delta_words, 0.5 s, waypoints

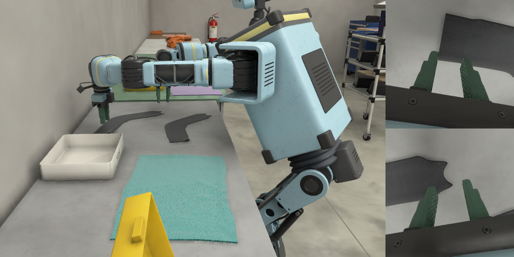R -148 463 1704, -4 100 -2, 91 4 42, 37. L -368 466 1417, 0 100 5, 15 -5 99, 33. Base. Camera 1330, 0 34 94, 100 1 0

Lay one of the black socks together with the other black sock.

R left 15 down 51 near 8 tipaway 0 L left 14 down 51 near 1 ccw 1 B500500500
